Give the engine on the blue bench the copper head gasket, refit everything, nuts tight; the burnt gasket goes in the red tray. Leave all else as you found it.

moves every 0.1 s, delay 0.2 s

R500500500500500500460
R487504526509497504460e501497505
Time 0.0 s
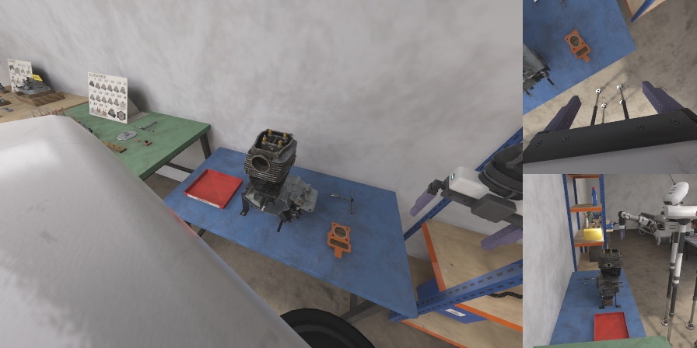C542 R600586299500600500577500436110e596558213 E540543

R468510566523493509460e509513518
R448508592532492515500e517535532
R433501599537492521460e518551541
R422487594537493527460
R414474585536495532460
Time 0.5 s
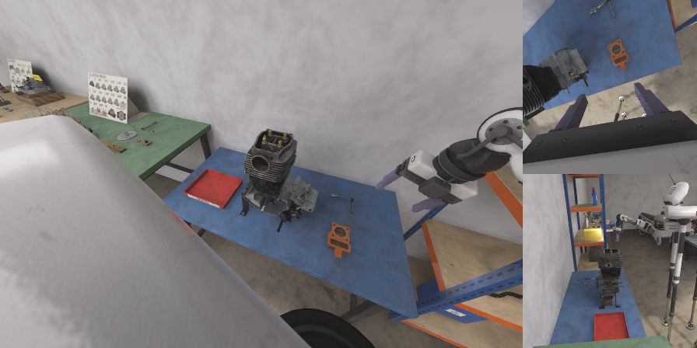C542 R580589333478590538579540453070e602569226 E540543

R413463573533497537500
R416455560530497542500
R425450546525498546500
R436449534520498548500
R450452524515498548500
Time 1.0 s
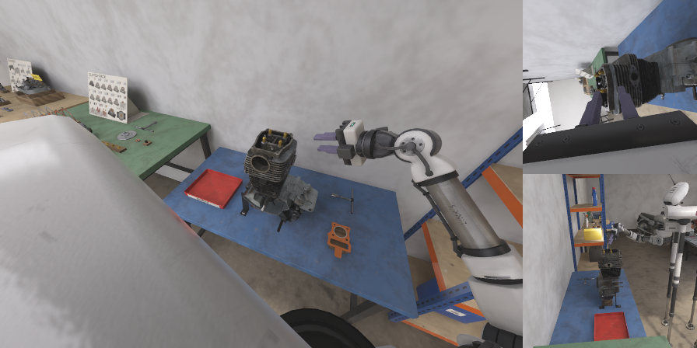C542 R536569368433524570529596495030e601602253 E540543

R463458518511498548500e469552535
R475466513507497547500e467548530
R484474509504497544500e464545526
R493482507502497541500e462543522
R498487505502496538500e458542519
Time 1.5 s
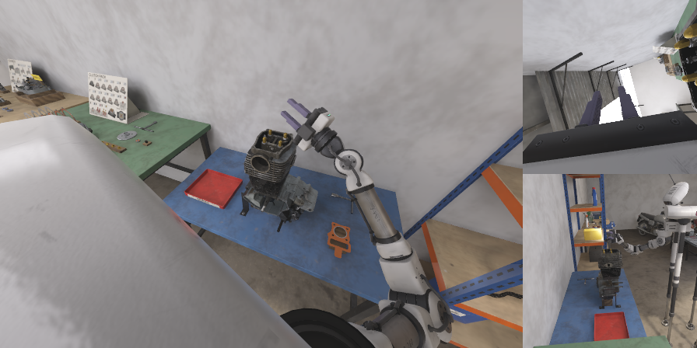C542 R517549378440455566447584509030e585627272 E540543

R502492503502496534500
R504495503501497529500
R505498502501497525500
R505498500501497521500e455526509
R504500500500498514500e471516505
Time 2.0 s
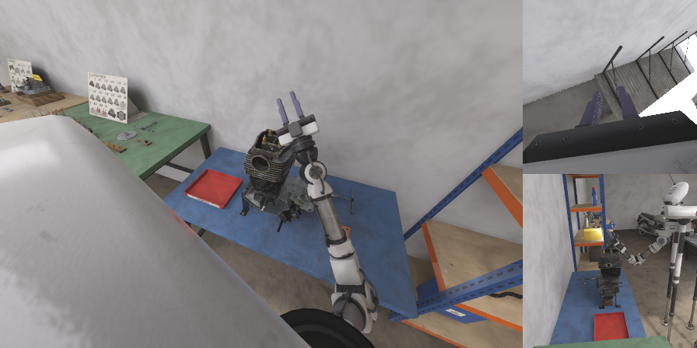C542 R518545380471427562409541505030e560648280 E540543

R502499499500500507500e486507502
R501500500e495502501
Re499500500
hold
hold
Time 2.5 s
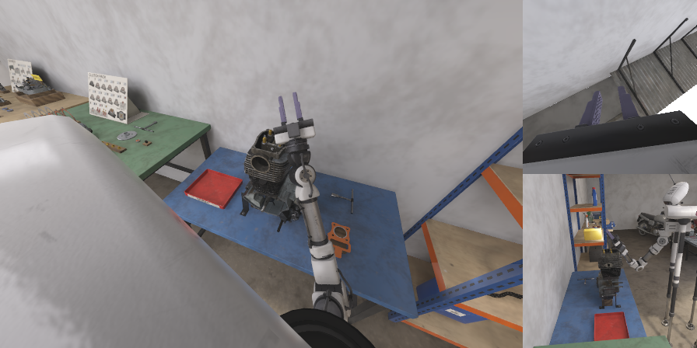C542 R519545380480424562404528504030e553652281 E540543

R485486491503493505500e494499509
R461464478506483513500e481496524
R448450466508477520500e470493533
R449448458509474523500
R457450453509472525500
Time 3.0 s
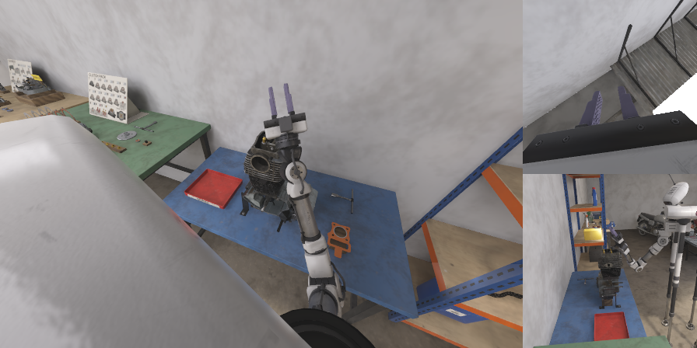C542 R506532371482417553402512485030e546650290 E540543

R464453450508470526500
R473456448508469526500
R482461449508469527500
R492466451507469529500
R500472454507468530500
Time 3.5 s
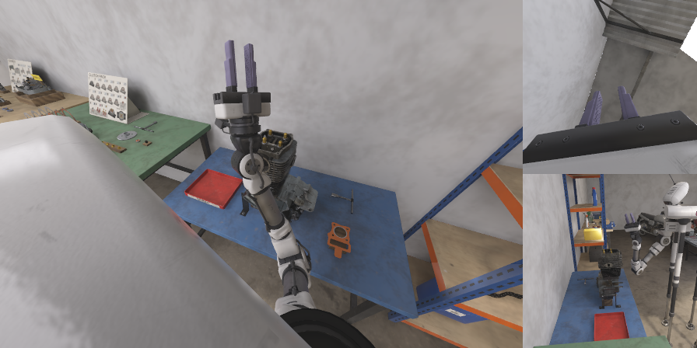C542 R489508345501406534429475434030e522645305 E540543

R507479460506468530500
R513485466506469530500
R517491473505470531500
R520498481503471532500
R522505490502472533500
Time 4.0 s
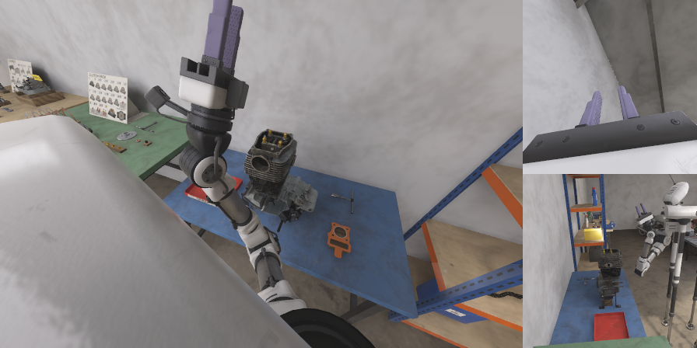C542 R494498325534413535497462408030e498636312 E540543

R522511497501473533500
R520517504500475533500
R518523509498478533500
R514528515496480533500
R509533519494482532500
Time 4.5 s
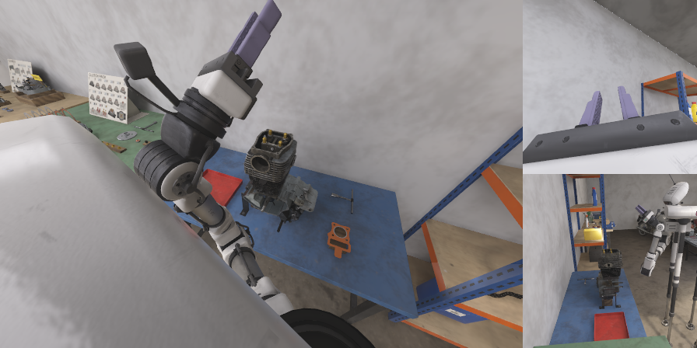C542 R505505324557442558559481422030e477627311 E540543

R504537522492484531500
R500540523491486530500
R495543524489488528500
R491545524487490527500
R487547523485492525500
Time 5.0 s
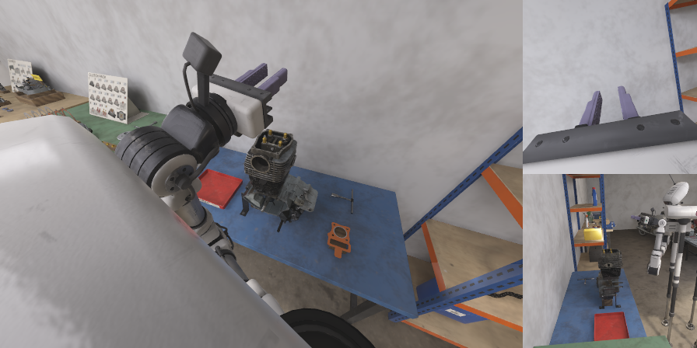C542 R506525336558486580581512443030e464622305 E540543

R484547521484493523500e474494481
R481547519483494521500e463493469
R478548517482495519500e460489462
R476547515481497516500e462487460
R476546513481497514500e465482460
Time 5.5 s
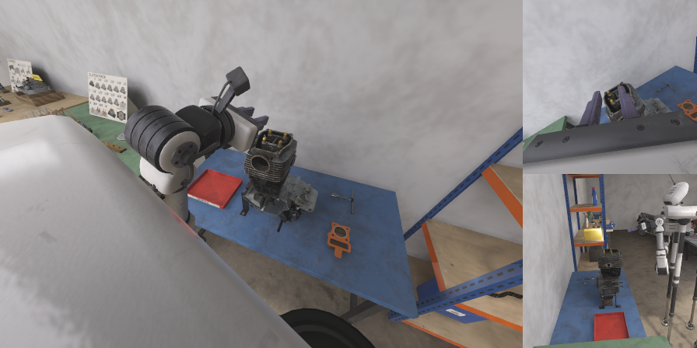C542 R497551347544533583579530446030e448618292 E540543

R475545511481497512500e468478461
R474543509481498511500e474478467
R474541507481497509500e480476474
R474539506481497507500e483474477
R474536505481497505500e486477481
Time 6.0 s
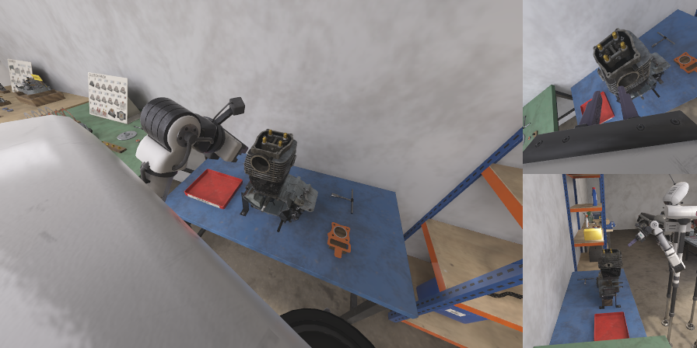C542 R483575353530568567576526440030e433608273 E540543

R475534504482496505500
R476532503483495504500
R477529504484495503500e497487499
R478526504485495503500e497486500
R479523503486495503500e497486500
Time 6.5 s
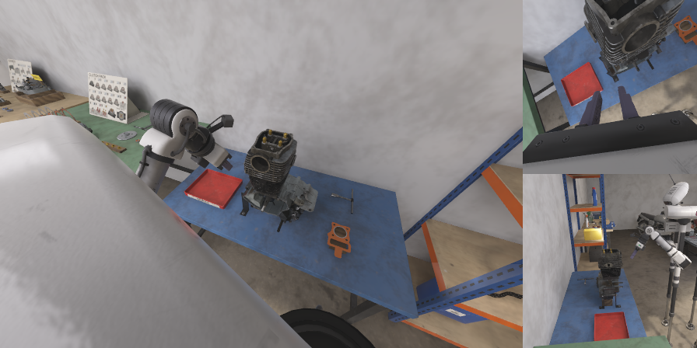C542 R470593355521588542579511439030e429600269 E540543

R480521503487494502500e498485502
R480518504488493502500e498483502
R486513503491495501500e498486500
R494506501
hold
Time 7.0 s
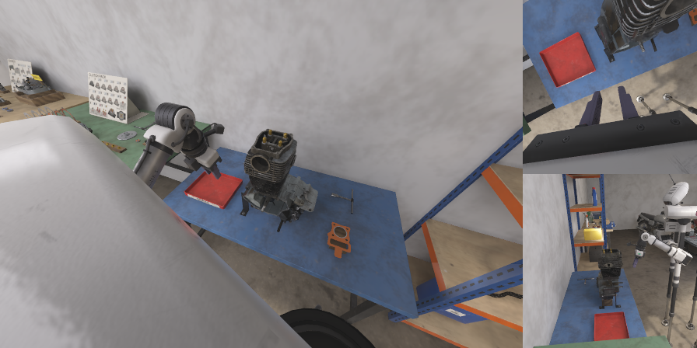C542 R460604357515596522584500446030e428592270 E540543

hold
R499487500e498487498
R499473499e498477500
R498457497
R497448497
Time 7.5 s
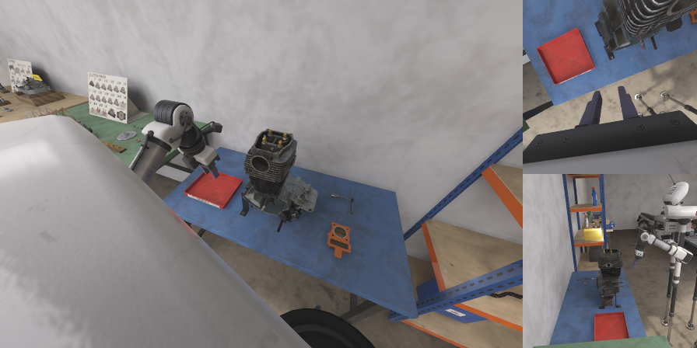C542 R459599356514596522584500446030e428586269 E540543

R497444497e502443496
R497446497e503437488
R497456496e506453494
R499471498e506471498
R499486500e503484498
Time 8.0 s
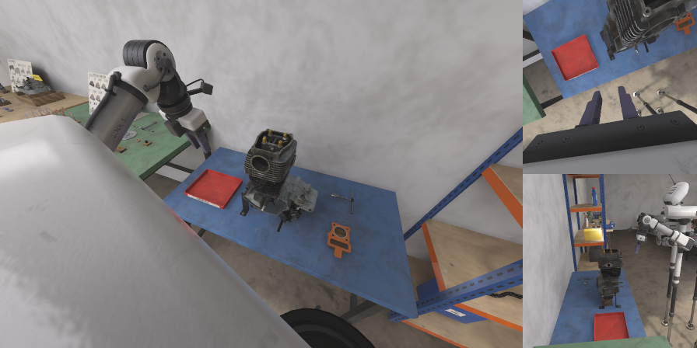C542 R457571355514596522584500446030e429561269 E540543

hold
hold
hold
hold
hold
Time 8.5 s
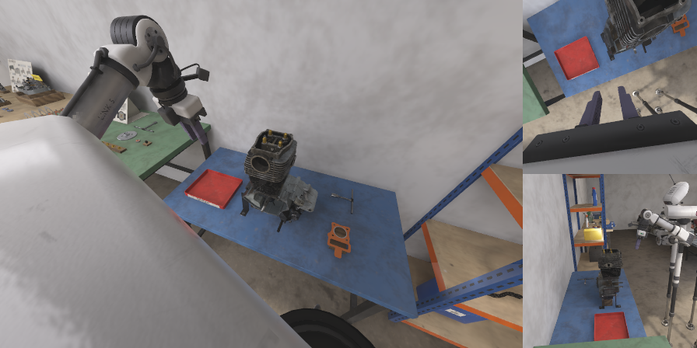C542 R457568355514596522584500446030e430558268 E540543

Re500504503
Re500513509
Re500519514
hold
Re500506504
hold
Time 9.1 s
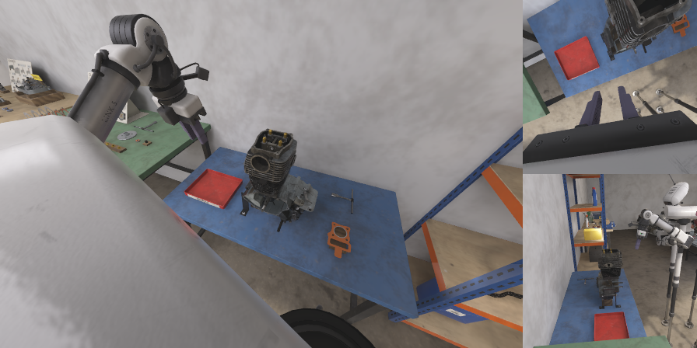C542 R457568355515596522584500446030e430563272 E540543

hold
hold
B501499501
B505494505
B513487512
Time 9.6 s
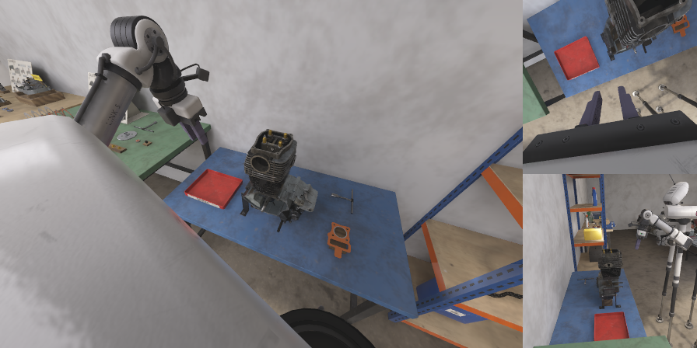C542 R457568355514596522584500446030e430564272 E540543

B521479520
B527473526
B532468531
B536465535
B538463537
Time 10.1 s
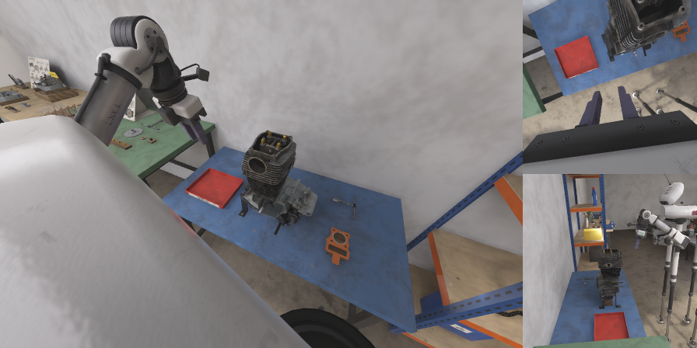C542 R457568355515596522584500446030e430564272 E540543

B538463537
B537464535
B534466532
B529471528
B523477523
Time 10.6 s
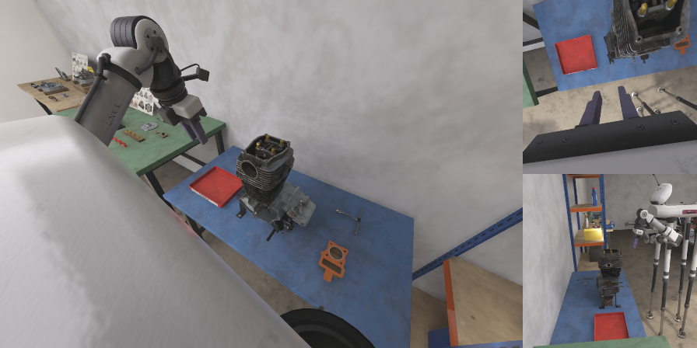C542 R457568355514596522584500446030e430564272 E540543

B517483517
B509490510
hold
hold
hold
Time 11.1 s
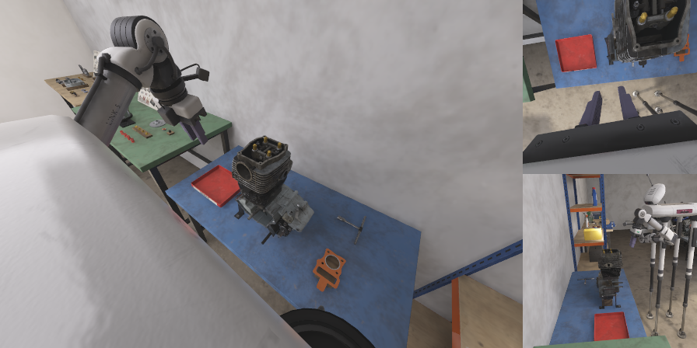C542 R457568355514596522584500446030e430564272 E540543

hold
hold
hold
hold
R500498500
R500492500e500492500
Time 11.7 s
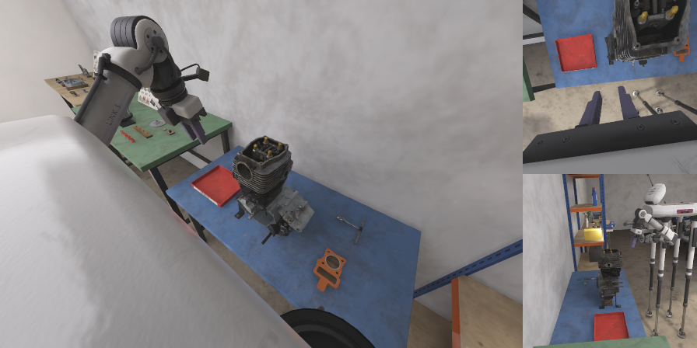C542 R457568355514596522584500446030e430564272 E540543

R500484500e500484500
R500479500e500479500
R500479500e500479500
R500483500e499482499
R500491500
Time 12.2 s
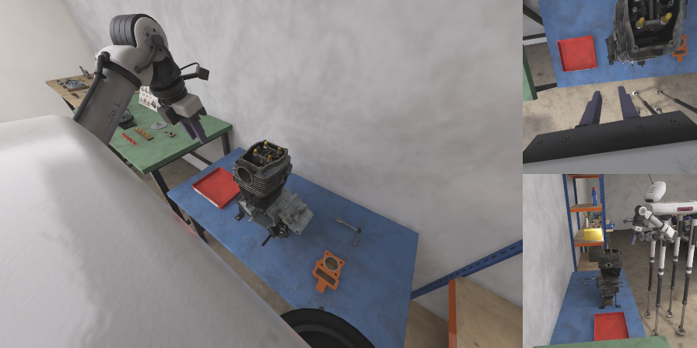C542 R457567355514596522584500446030e430563272 E540543

hold
hold
hold
hold
E499500
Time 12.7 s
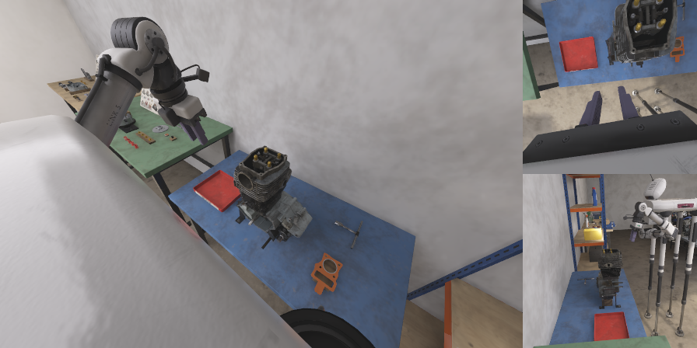C542 R457568355514596522584500446030e430564272 E540543

E486505
E462515
E438525
E429529
E443523
hold
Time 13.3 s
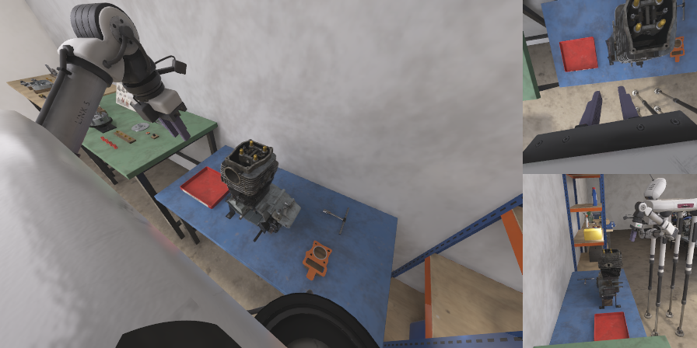C546 R437567346510596524592500461030e424563260 E530546

hold
hold
hold
hold
hold
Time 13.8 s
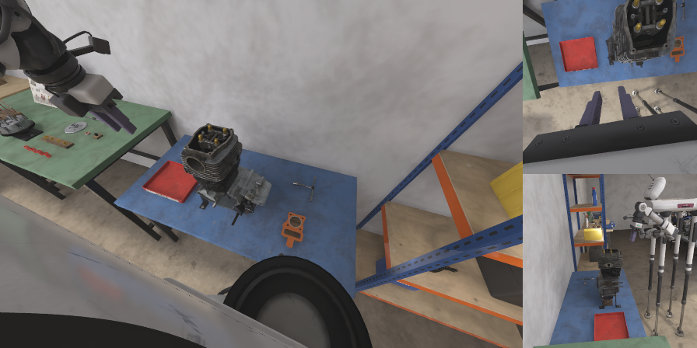C550 R419565335507596525597500476030e420562248 E521550

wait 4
R514503503500499500500e502490494
R529506507500497501500e505478488
R544509510500495501500e506476492
R554511513500495501500e504485503
R559512514500494501500e503490513
R560512515501494500500e504489518
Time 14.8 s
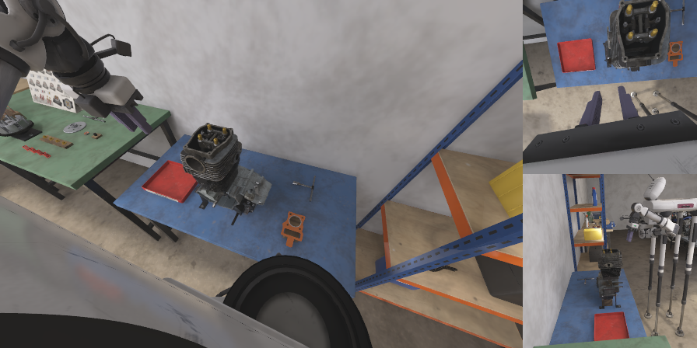C550 R433568339504597526598501481030e422553246 E521550

R560512514501494500500e506487522
R560513514500494501500e506491531
R560513515500493501500e508492537
R560513515501493501500e512487538
R560513514501493501500e517483540
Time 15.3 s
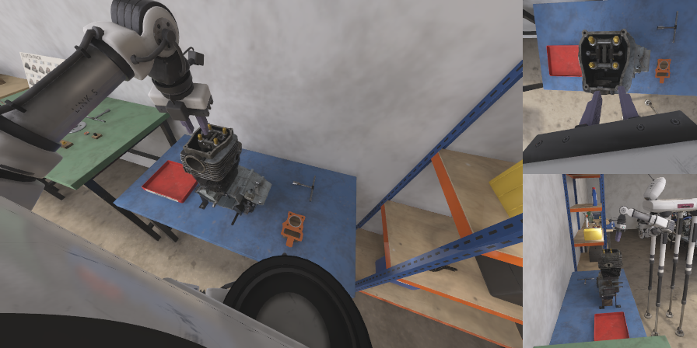C550 R465575347499597526600503493030e425547261 E521550

R560512514501492501500e519493549
R559513514501492501500e523498554
R559515515501491502500e528497554
R558515515501490502500e534496554
R558516514501490502500e538504556
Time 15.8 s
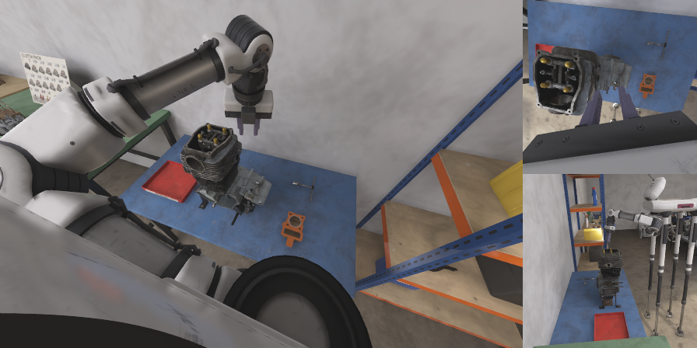C550 R497582355492596526599506508030e437542287 E521550

R557519514502490502500
R556522515502489503500
R554524516503487503500
R553527516504486503500
R549532516504486503500
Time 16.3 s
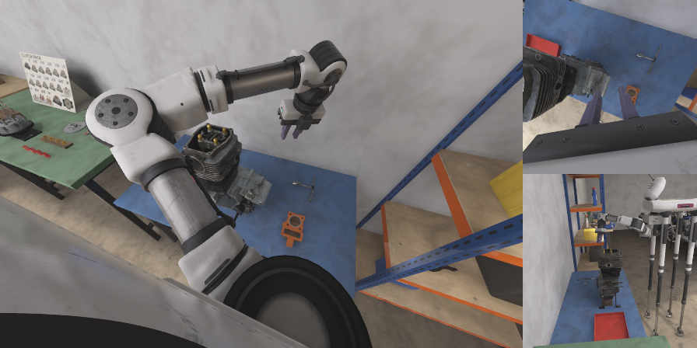C550 R528593363481595525595512528030e461542314 E521550

R545537517505486504500e556509529
R539543517506485503500e553515525
R534548517506485503500e548523522
R528552516506486502500e543529519
R524555516507487502500e539532515
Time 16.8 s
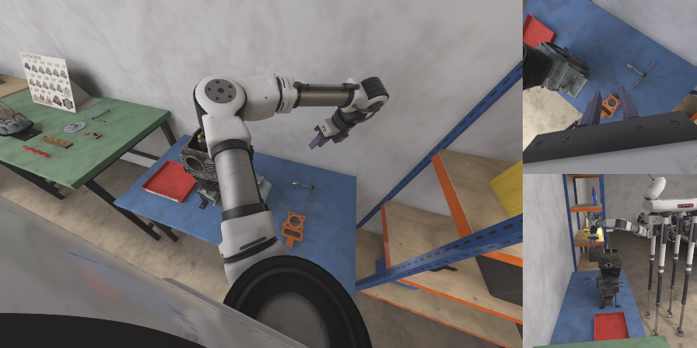C550 R552612372467591525583515554030e490549330 E521550

R519558516507488501500e535535512
R515559516507489501500e532537509
R512560516507490500500e528537506
R511561516507491500500e527538503
R510561515507492500500e527541501
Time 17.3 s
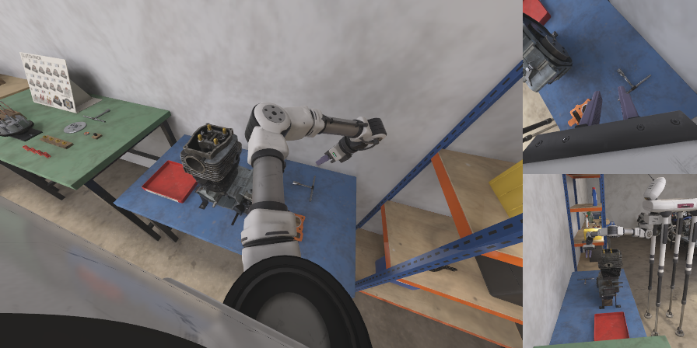C550 R564643381457586527567511573030e510568335 E521550

R509561515507492500500e527541497
R507561514506493499500e527542495
R505558512505494499500e525539492
R502546508e520531493
R500532504502499500500
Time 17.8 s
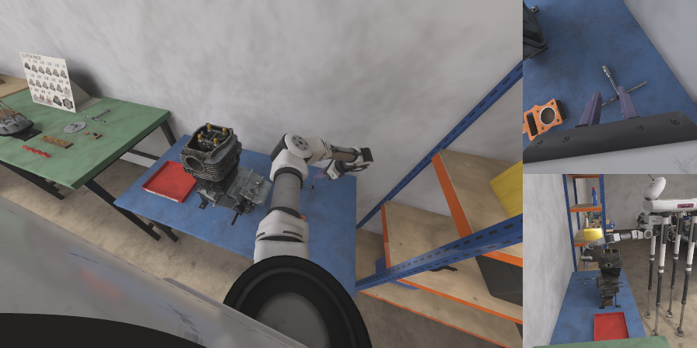C550 R569675388452582530555502583030e526590334 E521550

R498517502
hold
hold
hold
R500500500
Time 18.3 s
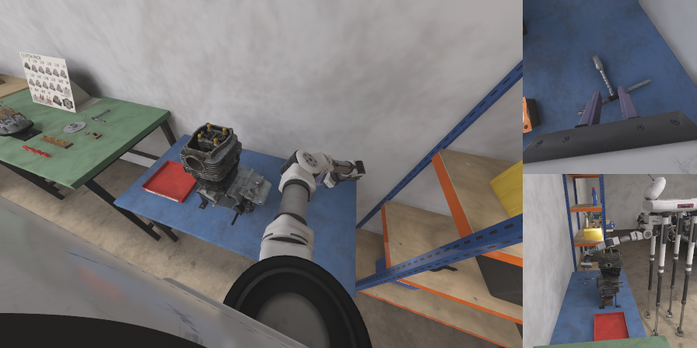C550 R569686390451582531554500584030e529596332 E521550

hold
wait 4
R493510503500496500500
R487520505499493499500
R486524505499492499500
R488521504500494500500
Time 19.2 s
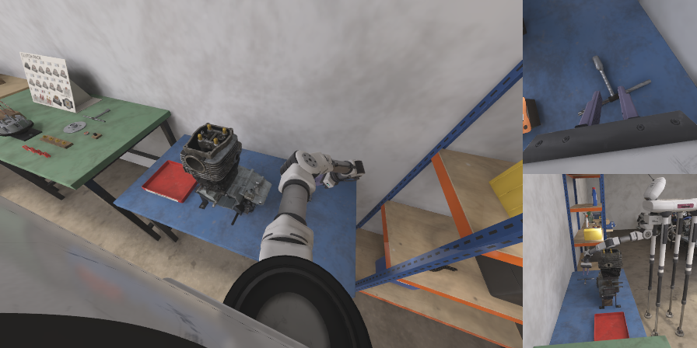C550 R567689390450582529550500586030e530599331 E521550

R492518503500497500500
R496515502
R498509501
hold
hold
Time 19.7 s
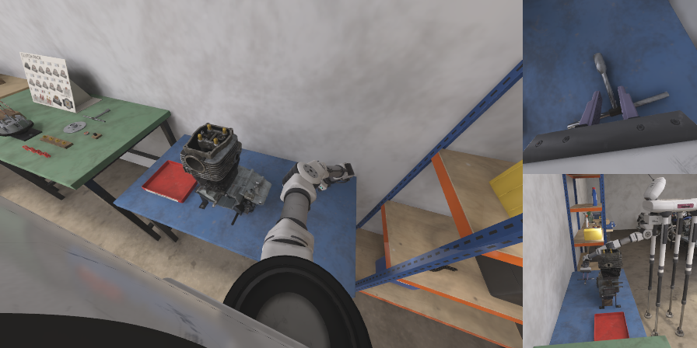C550 R563699392449582525544501590030e532606328 E521550

R500499501501500500470
hold
R500500500500500500500
hold
hold
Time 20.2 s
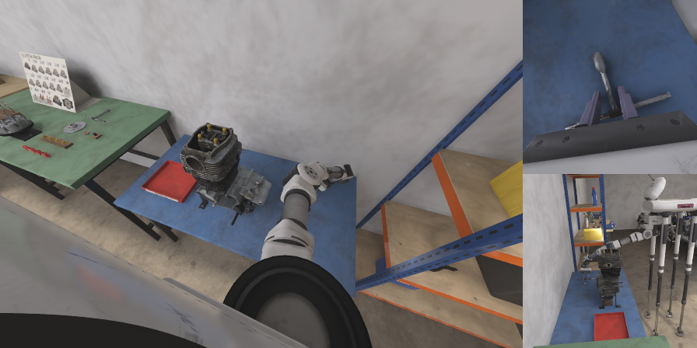C550 R562699392449582525544500590019e532606329 E521550

hold
hold
hold
R500488500e496489504
R500474500e491479509
R499459502500499499500e482471511
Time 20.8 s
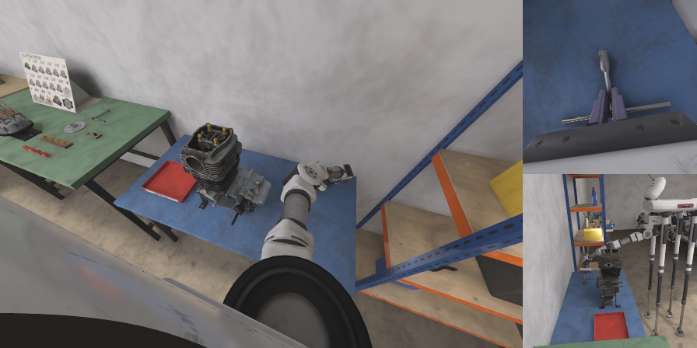C550 R562698392449582525544500590009e531604329 E521550

R499450501499499497500e478468513
R498442504499498495500e472462511
R498439505499498493500e471462509
R497438506499497491500e470461506
R496438506499497490500
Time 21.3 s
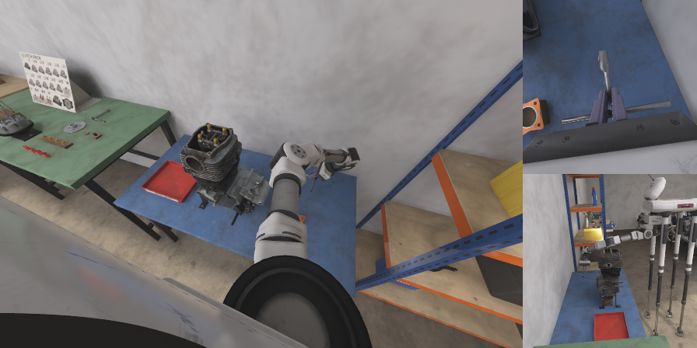C550 R562671393455586524542497591009e518586335 E521550

R495438506499496489500
R495438505499496488500e471468499
R494438505499497487500e471468497
R492438504499497486500e469473495
R490439503499496485500e466476492
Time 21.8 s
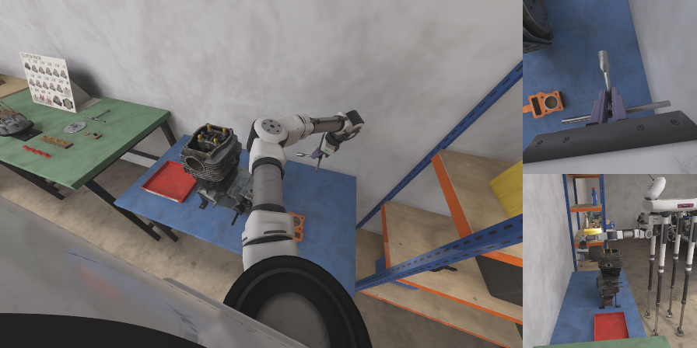C550 R559638396473594520535490593009e502569335 E521550

R487440502500496484500e464477490
R484441501500496482500e461481488
R480443499500495480500e456487485
R475446497500495479500e452493482
R470449494499495478500e450498479
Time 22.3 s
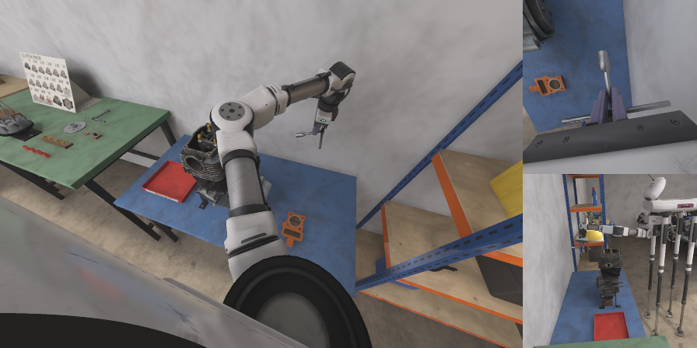C550 R552606397503598520523480595009e481558329 E521550

R464453492499495477500e449503476
R459458490499496478500
R455463488499496478500
R452467487499496479500
R450472485499497481500e458521467
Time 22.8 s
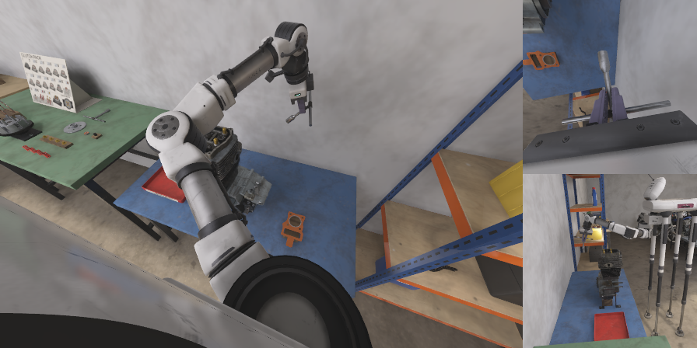C550 R532581392540589521505475597009e454561316 E521550

R448475484499497482500e463521467
R446478484498497483500e469522469
R445480484497498484500e475522472
R445481483498498485500e478521472
R444483483498498486500e481518473
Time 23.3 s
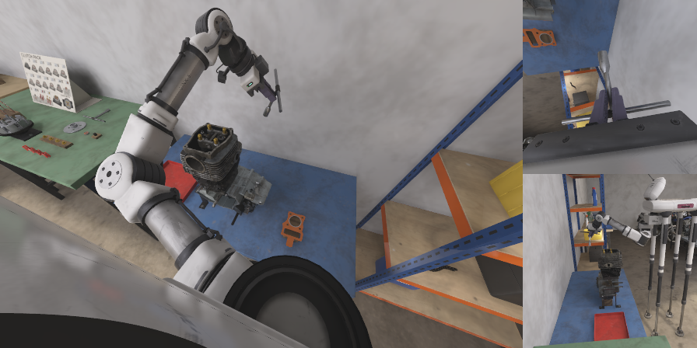C550 R504567383566572523491477597009e436572299 E521550

R443486484498499487500e484515478
R443488486498499488500e488510482
R447495491498499491500
R452501496498500494500
R457508501499500497500
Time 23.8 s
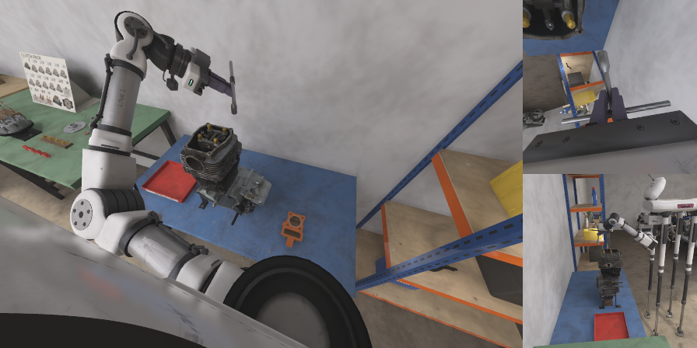C550 R474560374579556524483481597009e428579287 E521550

R462513504
R475516504
R488516502
R497511501
Re499500498
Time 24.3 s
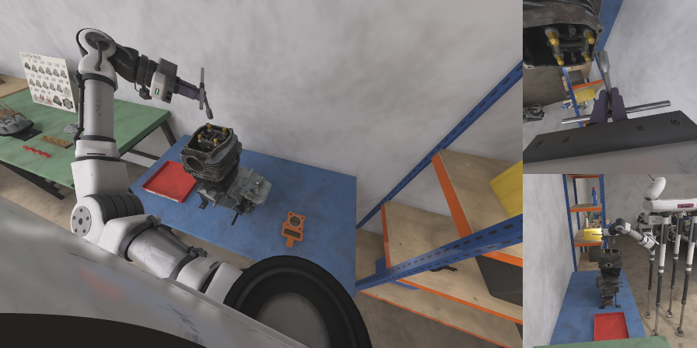C550 R458566375581554524483482597009e428581287 E521550

hold
hold
hold
hold
hold
R498502497
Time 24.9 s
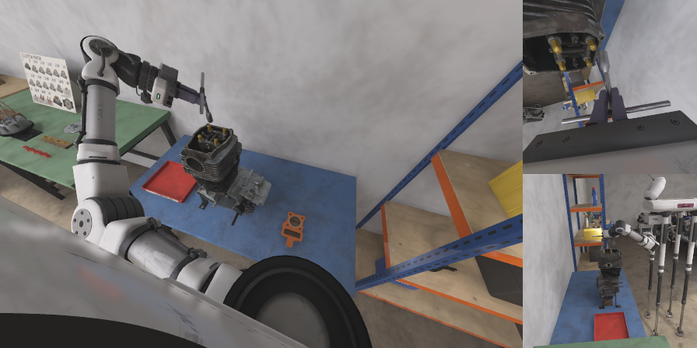C550 R458568375581554524483483597009e428582286 E521550

R497505494
R497506493
R497505493
R498504494
R500503496
R500501503
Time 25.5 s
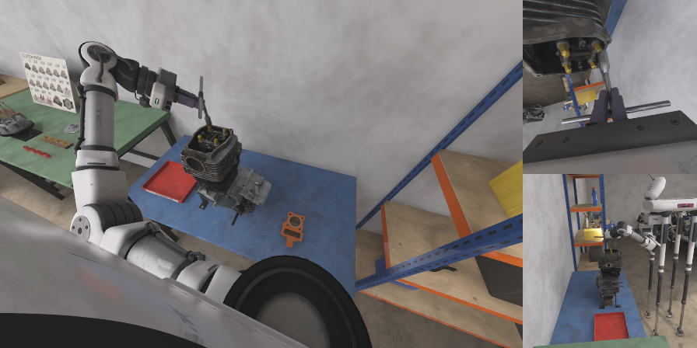C550 R456570372581554524483483597009e426585283 E521550

R498500508
R500500502
R501500495
R500501499
R499500506
